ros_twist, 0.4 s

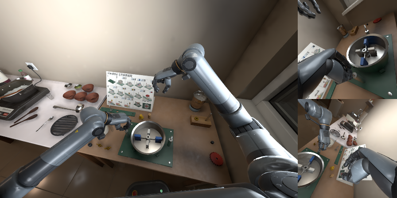R 528 -99 353, 0 0 -100, 43 90 0, 19, tips 17 29 124, 25 65 125, 6 65 125, -13 40 67. L 431 116 155, 3 -5 -100, -49 87 -6, 13, tips 17 -32 124, 25 -60 125, 6 -62 125, -13 -42 57. Base. Head -4 46. Camera 130 -6 702, 69 -5 -72, -7 -100 0

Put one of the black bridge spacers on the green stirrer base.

right_twist: {linear: {x: 0.000, y: 0.000, z: 0.000}, angular: {x: 0.00, y: 0.00, z: 0.00}}
right_gripper: {position: 0.019}
right_thumb: {thumb_x: 0.000, thumb_y: 0.000, thumb_z: 0.000}
right_index: {index_x: 0.000, index_y: 0.000, index_z: 0.000}
right_middle: {middle_x: 0.000, middle_y: 0.000, middle_z: 0.000}
right_ring: {ring_x: 0.000, ring_y: 0.000, ring_z: 0.000}
left_twist: {linear: {x: 0.000, y: 0.001, z: -0.065}, angular: {x: 0.00, y: 0.00, z: 0.00}}
left_gripper: {position: 0.000}
left_thumb: {thumb_x: 0.000, thumb_y: 0.000, thumb_z: 0.000}
left_index: {index_x: 0.000, index_y: 0.000, index_z: 0.000}
left_middle: {middle_x: 0.000, middle_y: 0.000, middle_z: 0.000}
left_ring: {ring_x: 0.000, ring_y: 0.000, ring_z: 0.000}
cmd_vel: {linear: {x: 0.000, y: 0.000}, angular: {z: 0.000}}
head: {pan: 0.00, tilt: 0.00}
